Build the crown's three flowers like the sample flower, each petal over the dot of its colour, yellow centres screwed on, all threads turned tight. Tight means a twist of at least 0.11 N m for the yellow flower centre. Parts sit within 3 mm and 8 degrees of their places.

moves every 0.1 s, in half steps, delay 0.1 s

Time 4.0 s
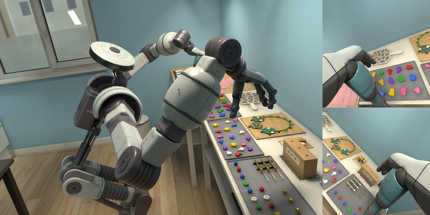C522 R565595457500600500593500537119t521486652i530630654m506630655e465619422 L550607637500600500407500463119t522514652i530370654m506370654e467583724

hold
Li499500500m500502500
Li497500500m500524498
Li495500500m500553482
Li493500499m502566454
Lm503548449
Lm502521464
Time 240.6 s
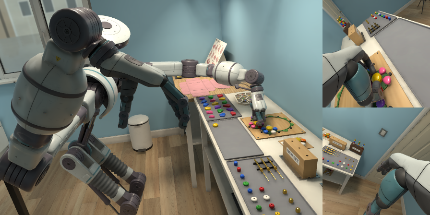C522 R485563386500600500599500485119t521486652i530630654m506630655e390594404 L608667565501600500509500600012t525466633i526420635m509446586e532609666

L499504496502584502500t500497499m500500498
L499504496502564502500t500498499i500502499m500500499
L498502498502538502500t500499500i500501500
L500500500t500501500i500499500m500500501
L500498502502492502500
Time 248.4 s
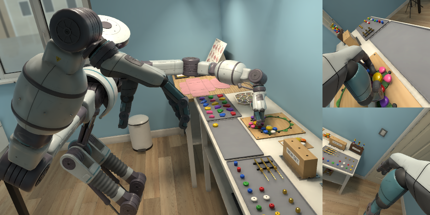C522 R486563386500600500599500485119t521486652i530630654m506630655e389594404 L609667565501600499517501599011t526465633i526420635m508446585e534603664

L498506498502506502500t499492497i501507498
L498504500m500499498
hold
Lt499490496i501508497m500499498
hold
Lt499489496i501509497m500500498
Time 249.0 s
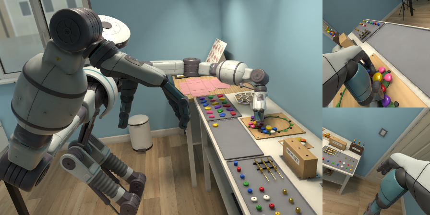C522 R486563386500600500599500485119t521486652i530630654m506630655e389594404 L609667565500600500523500597012t526465633i526421635m508444581e535603662

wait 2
L500506500500512502500
L500506498500528502500
L501506496502540502500
L499506496502542502500
L496506497502532500500
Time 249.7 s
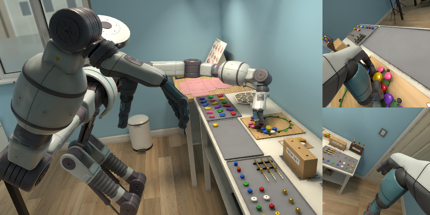C522 R485563386500600500599500485119t521486652i530630654m506630655e389594404 L609667565500600500539500592011t526465634i526420635m508444579e536604656

L498506500502516500500
hold
hold
hold
L498506500500504502500
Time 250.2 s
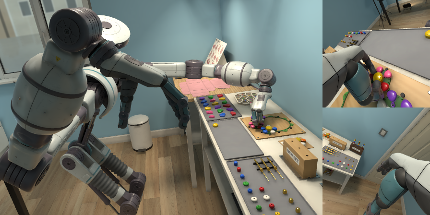C522 R485563386500600500599500485119t521486652i530630654m506630655e389594404 L609667564500600500551500586011t526465634i526421635m508444579e537605650

L498506498500518502500e508494471
L499506496502534502500
L499506496502542500500
L497504495502540500500
L496504499502526502500
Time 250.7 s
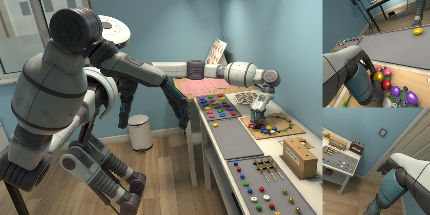C522 R486563386500600500599500485119t521486652i530630654m506630655e390594404 L609667564500600499570500571011t526464634i526421635m508444579e539603642

hold
hold
hold
L498504502
hold
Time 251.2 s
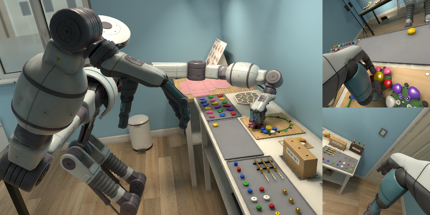C522 R486563386500600500599500485119t521486652i530630654m506630655e390594404 L609667563500600500575500566011t525464634i526421635m508444579e540603636

hold
L495504507500496500500t500495498i501504499
L492502511500490500500t500500499i500501500
L492500511500488500500t501501500i500499500
L495498507500488502500
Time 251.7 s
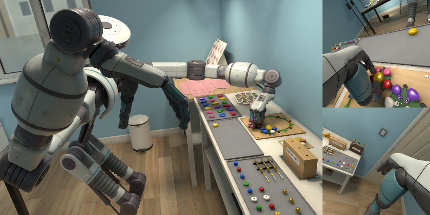C522 R486563386500600500599500485119t521486652i530630654m506630655e390594404 L608667564500600500572500569012t524465634i526421635m508444579e539603639

Lt501501500i500498500
Lt500502500
Lt500505501i499495500m500500501
Lt499504500i499495500m500501506
Lm500502509
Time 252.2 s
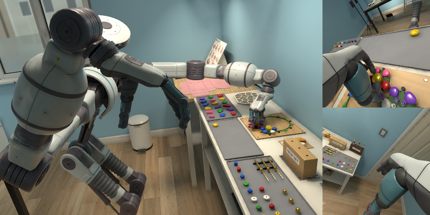C522 R486563386500600500599500485119t521486652i530630654m506630655e390594404 L608667565500600500570500572018t525469634i526417635m508445580e539604642

Lt499500499m500501509
L500500500500498500500m500500507
L500498500500482500500
L502496502500462498500e493496558
L503496507500434498500m500500501
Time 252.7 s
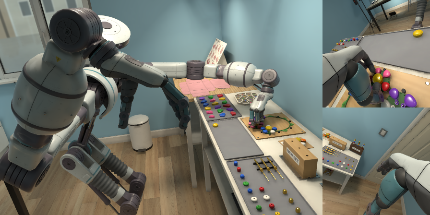C522 R486563386500600500599500485119t521486652i530630654m506630655e390594404 L608667565499600500563500578019t524470633i525414635m508446592e539604644

L503496507500410498500e474494617
L501500506498404500500e471482616
L499498504496410499500e472466600
L499498504496420497500
L498498502496428497500
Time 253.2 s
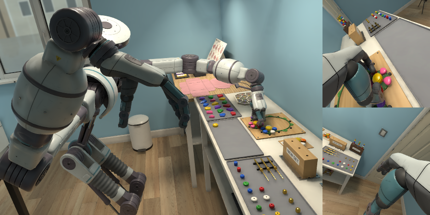C522 R486563386500600500599500485119t521486652i530630654m506630655e390594404 L608666566499600501492499600019t524470633i525414635m508446592e533599669

L498500502498434498500e485456542
L500500502498438498500
L500498502498440498500
L498502502498448498500t500498500i500502500e496460511
L500504500500468498500i500502499
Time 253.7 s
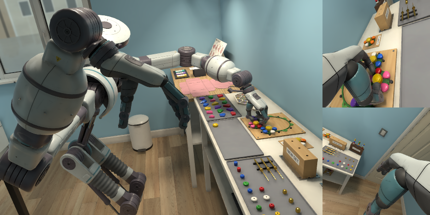C522 R486563386500600500599500485119t521486652i530630654m506630655e389594404 L608666566499600500439499579019t524470633i525414635m508446592e529589679

L500506500500488500500t500495498i501505498m500500497
L500506500t500500499i500501500m500500501
Lt500497499i500503499m500500499
Lt500501501i500498501m500500502
hold
L500500500
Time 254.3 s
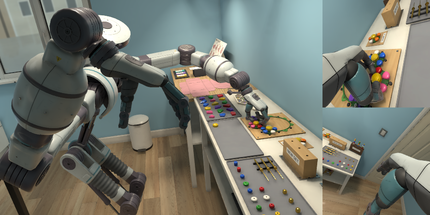C522 R486563386500600500599500485119t521486652i530630654m506630655e390594404 L608667567500600500432500573013t524466632i526418634m508446592e529586679

hold
Lt500498500i500502500
Lt500495500i500505500
L500500498
Lt500502500i501505500
Lt500499499i500502499m500500499
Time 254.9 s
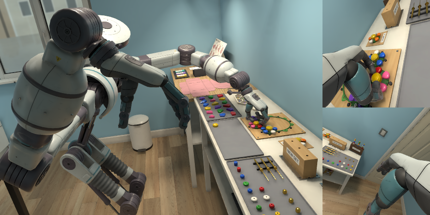C522 R486563386500600500599500485119t521486652i530630654m506630655e390594404 L608667567500600500432500573012t524465633i526419635m508446593e530586679

Lt500498498i500502498m500500497
Lt500495499i500502499
L500500500500504500500m500500497
L500500500500510500500m500500497
L500502500500522500500
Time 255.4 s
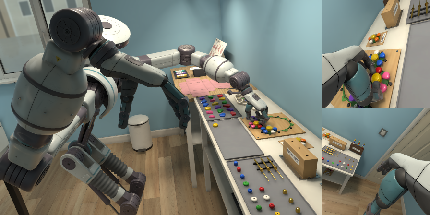C522 R486563386500600500599500485119t521486652i530630654m506630655e390594404 L608667566500600500433500574012t524465633i526420635m509446590e530586679

L500502498500536500500i500504499
L500502498500548500500t500496498i501505498m500500498
L500504498500556502500e505554483
L501504496500560502500e505576475
L501504496500556502500t500494498i501505498m500499498e507576465
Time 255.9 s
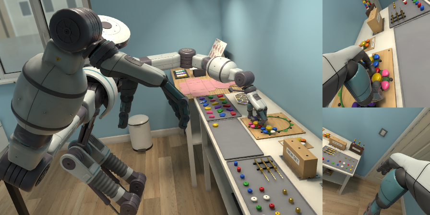C522 R485563386500600500599500485119t521486652i530630654m506630655e390594404 L608667566500600500461500592011t525465633i526420635m509446586e530593677

L500504498500548502500
L498502498500532502500t500492497i501506498m500500498
hold
Lt499491497i501507498m500500498
hold
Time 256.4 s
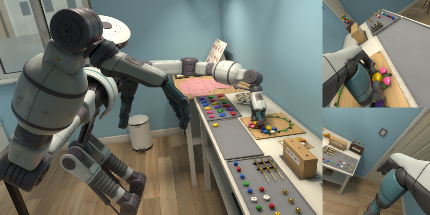C522 R486563386500600500599500485119t521486652i530630654m506630655e390594404 L608667566500600499495501600012t525465633i526420635m509445584e531604671

Lt499490496i501508497m500499497
Li502509497
hold
Lt500489495i502510496m500500498
L498504500500502500500
L498504498502516500500
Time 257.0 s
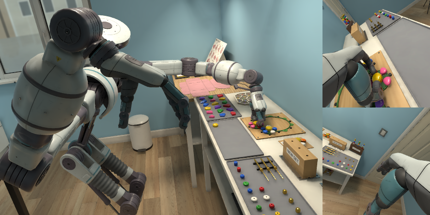C522 R486563386500600500599500485119t521486652i530630654m506630655e390594404 L608667566499600499495501600012t525465634i526420635m509444580e532604671

L498504498502534500500
L499504496502542500500
L497504495500542500500
L496504497500528500500
hold
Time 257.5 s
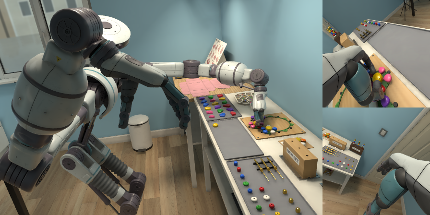C522 R486563386500600500599500485119t521486652i530630654m506630655e390594404 L608667565500600499524501597012t527465634i526420635m509445579e534607663

Lt497489495
hold
hold
L498502500502496500500t499494498i501505498
L498500502502490500500t500499500i500501500e497490514
L498500502502488500500t501501500i500499500
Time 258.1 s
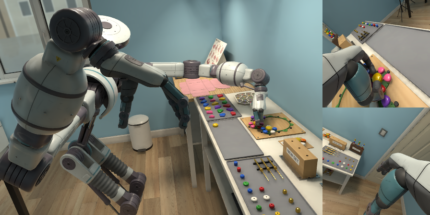C522 R486563386500600500599500485119t521486652i530630654m506630655e390594404 L608667565500600499525501597012t526465634i526421635m509445579e534607662

L498498500502490498500t501501500
Lt501502500i500498500
L500498500500498500500
Lt500506501i499495500
hold
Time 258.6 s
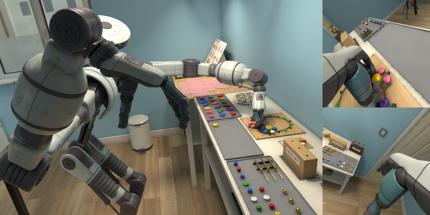C522 R485563386500600500599500485119t521486652i530630654m506630655e390594404 L608667565500600500518500598015t526467634i526419635m509445579e534605664

Lt499502499m500501505
Li500498500m500502509
L500498500t498498499i500499500m500502509
L500494500m500500508
L500488500m500499505
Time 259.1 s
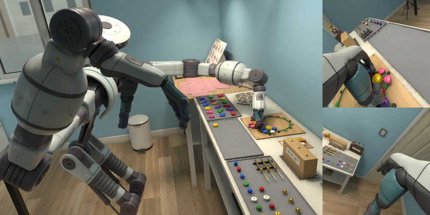C522 R486563386500600500599500485119t521486652i530630654m506630655e390594404 L608666565500600500518500598020t525471633i525414635m509447587e534605664

L500482500
L498478502500496500500m500499502
L487478505500484500500m500500501
L473482511500468500500
L455488520500452498500e468470589
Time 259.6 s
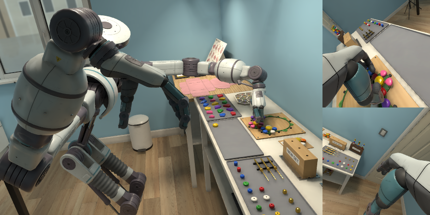C522 R486563386500600500599500485119t521486652i530630654m506630655e390594404 L607662565500600500513500599020t524470633i525414635m509446593e533603667

L442494523500438498500e462450600
L438496522498436500500e459444594
L441498521498440500500e463458574
L445498518498444500500e465470560
L445502518498444500500e467498551
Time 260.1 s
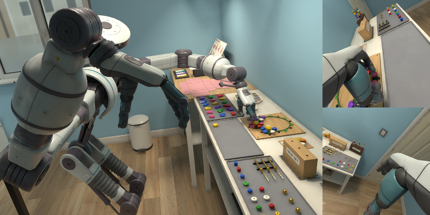C522 R485563386500600500599500485119t521486652i530630654m506630655e390594404 L593660571500600501463499593019t524470633i525414635m509446593e524592689

L447500518500444500500e471514541
L447500520500442500500
L443498521500438500500
L439498520500432500500
L434500524500426500500e495510505
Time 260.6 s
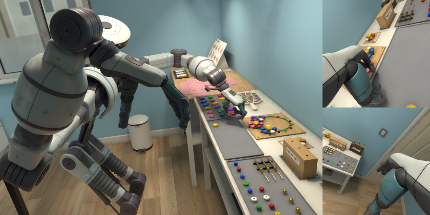C522 R486563386500600500599500485119t521486652i530630654m506630655e390594404 L578660576500600500421500562019t524470633i525414635m509446593e516594700

L428502524502420500500e508510489
L428506524502420500500e517514475
L432518523504426501500e524526464
L445524520504438501500e524526462
L458530514504454501500e521524465
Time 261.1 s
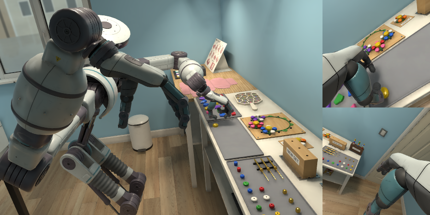C522 R485563386500600500599500485119t521486652i530630654m506630655e389594404 L560662582500600498400500498019t524470633i525414635m509446593e517598698

L474522509504472501500
L487512504
hold
hold
hold
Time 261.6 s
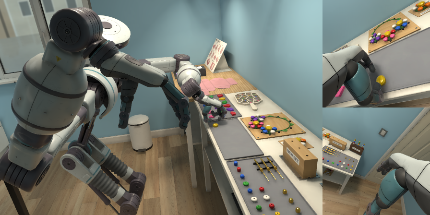C522 R486563386500600500599500485119t521486652i530630654m506630655e390594404 L554666584501600499403501475019t524470633i525414635m509446593e520602693

hold
hold
L503508496
L503516495500498502500
L501524494
L500528498t500498500i500502500
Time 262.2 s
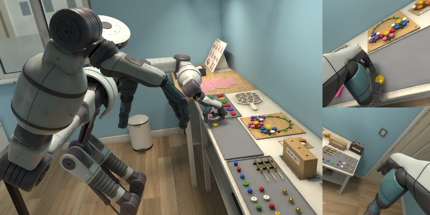C522 R485563386500600500599500485119t521486652i530630654m506630655e390594404 L554667584500600500403500475019t524470633i525414635m509446593e521603692

L498524500t500495500i501505500
L500514500
L500506500i501505500
Lt500502500i500505500
Lt500501499i500502499
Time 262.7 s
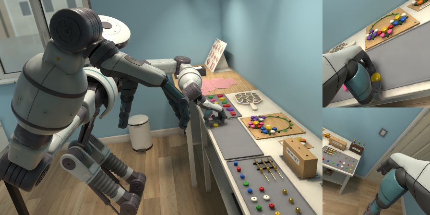C522 R486563386500600500599500485119t521486652i530630654m506630655e390594404 L554672584499600500403499474013t524466633i526418635m509446593e520606691

Lt500499499i500502499m500500497
Lm500501496
Lt500496499i500503499
Lm500500496
hold
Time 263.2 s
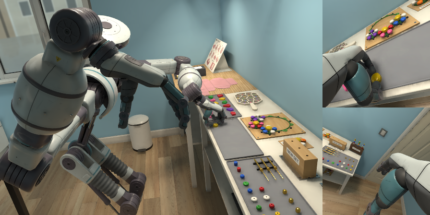C522 R485563386500600500599500485119t521486652i530630654m506630655e390594404 L554672584499600500403499474012t524466633i526420635m509447589e520606692

hold
L500492500
L504482499500498500500
L520470500500486500500e511486484
L541462500500468500500t500496499i501505499m500499498e523482468
